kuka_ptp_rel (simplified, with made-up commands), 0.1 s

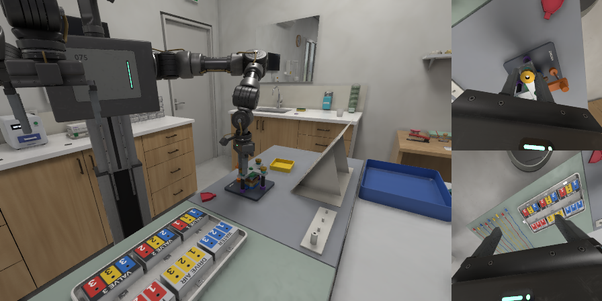R joints 139 12 -134 117 -43 31 -172, 460 -140 387, 0 0 -100, 0 100 0, 110. L joints 93 53 -124 112 -60 -10 -145, 431 381 114, 0 0 -100, -93 36 0, 34. Torso joints 886. Camera 1003 -117 465, -76 55 -33, 60 80 -3

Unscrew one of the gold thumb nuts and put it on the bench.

R: PTP_REL {A1 -0.03, A2 -0.02, A3 -0.02, A4 -0.06, A5 0.00, A6 0.02, A7 -0.03}
L: PTP_REL {A1 0.03, A2 -0.08, A3 -0.10, A4 -0.03, A5 0.13, A6 -0.02, A7 -4.02}
L: GRIP(0.0)
